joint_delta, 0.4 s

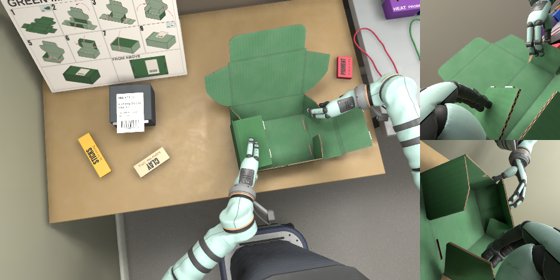R joints 48 24 -15 55 115 -95 -81, 582 -134 895, 36 35 -87, -35 91 22, 27, tips 13 19 105, 18 59 105, 4 59 105. L joints 18 29 -39 119 10 -63 64, 466 74 906, 43 -22 -88, -85 23 -47, 81, tips 12 17 99, 18 -82 106, 3 -90 105. Torso joints 292. Base. Camera 354 203 1810, 20 -3 -98, -15 -99 0

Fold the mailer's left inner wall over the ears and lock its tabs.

R501500500498501499499487t500507500i500492500m500492500 L502501499498506498498494t500498501i500508501m500500500 B500500500
